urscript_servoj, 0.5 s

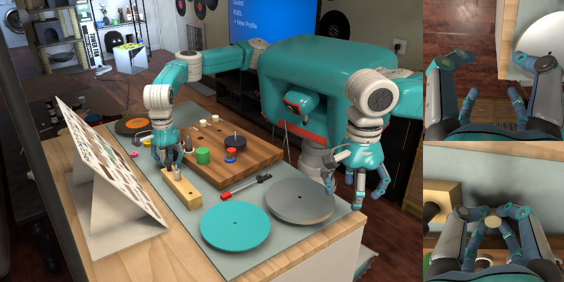R joints 99 28 -76 52 -85 91 1, 605 -104 24, 0 1 -100, -72 -69 0, 20, tips 0 -15 123, 15 0 122, 0 18 124, -18 0 123. L joints 87 85 -60 97 -76 102 -15, 469 405 136, 1 0 -100, 65 -76 1, 70, tips 0 42 123, 42 0 123, 0 -42 123, -42 0 123. Torso joints 275. Base. Camera 1015 682 584, -52 -70 -49, -78 62 -6
servoj([1.7216, 0.4810, -1.3271, 0.9114, -1.4764, 1.5796, 0.0175]) # right
rq_move(216) # right
set_thumb([0.000, -0.015, 0.123]) # right
set_index([0.015, 0.000, 0.122]) # right
set_middle([0.000, 0.018, 0.124]) # right
set_ring([-0.018, 0.000, 0.123]) # right
servoj([1.5244, 1.4795, -1.0396, 1.6921, -1.3317, 1.7852, -0.2603]) # left
rq_move(113) # left
set_thumb([0.000, 0.042, 0.123]) # left
set_index([0.042, 0.000, 0.123]) # left
set_middle([0.000, -0.042, 0.123]) # left
set_ring([-0.042, 0.000, 0.123]) # left
set_torso([0.275])
set_base([0.000, 0.000, 0.0000])

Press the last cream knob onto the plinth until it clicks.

servoj([1.8231, 0.5189, -1.2911, 0.9073, -1.4273, 1.6893, 0.0156]) # right
rq_move(245) # right
set_thumb([0.000, -0.007, 0.118]) # right
set_index([0.003, 0.000, 0.116]) # right
set_middle([-0.001, 0.002, 0.116]) # right
set_ring([-0.003, 0.000, 0.116]) # right
servoj([1.5258, 1.4714, -1.0391, 1.6893, -1.3332, 1.7873, -0.2637]) # left
set_base([0.000, 0.000, 0.0002])
